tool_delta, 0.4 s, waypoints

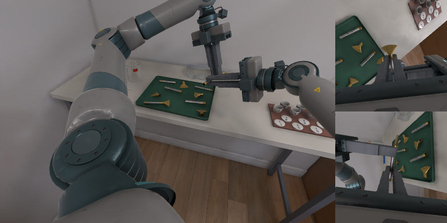R 157 308 528, -69 38 62, 27 93 -26, 10. L 188 305 574, 28 93 -25, 68 -38 -62, 12. Camera 469, 0 65 76, 100 0 0

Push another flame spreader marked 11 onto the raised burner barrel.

R504501499500501500490 L499500500501499500488
